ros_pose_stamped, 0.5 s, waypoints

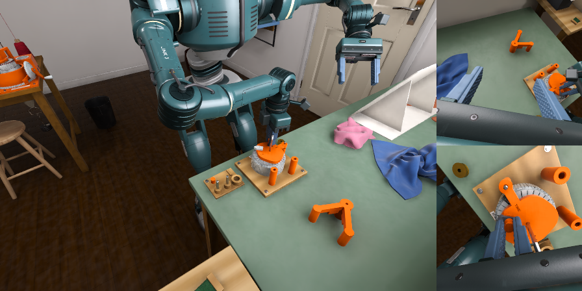R 324 9 102, -1 0 -100, 95 -31 -1, 13. L 416 235 286, 58 -51 -64, -65 -76 1, 79. Base. Camera 716 -427 570, -65 39 -65, 53 85 -3
right_pose: {position: {x: 0.3243, y: 0.0095, z: 0.1023}, orientation: {x: -0.810, y: -0.587, z: 0.005, w: 0.002}}
right_gripper: {position: 0.0134}
left_pose: {position: {x: 0.4161, y: 0.2352, z: 0.2862}, orientation: {x: 0.849, y: -0.315, z: 0.395, w: 0.151}}
left_gripper: {position: 0.0790}
base: {forward: 0.0000, left: 0.0000, turn_left: 0.000}

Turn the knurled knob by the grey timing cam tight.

right_pose: {position: {x: 0.3235, y: 0.0096, z: 0.1024}, orientation: {x: -0.849, y: -0.529, z: 0.005, w: 0.004}}
right_gripper: {position: 0.0086}
left_pose: {position: {x: 0.4167, y: 0.2355, z: 0.2864}, orientation: {x: 0.849, y: -0.317, z: 0.394, w: 0.152}}
base: {forward: -0.0002, left: -0.0001, turn_left: 0.000}
